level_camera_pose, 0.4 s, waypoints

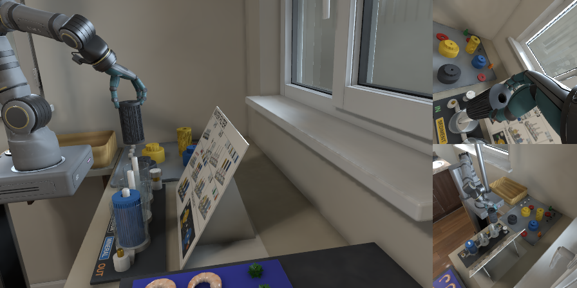R -252 141 893, 1 100 1, 78 -1 62, 53, tips 13 7 105, 18 72 105, 3 72 105. Base. Camera 449, -2 29 96, 100 5 0
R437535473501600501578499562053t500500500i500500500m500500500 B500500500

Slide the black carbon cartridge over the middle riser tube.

R441539444500600500578500562038t502528495i499481497m500490498
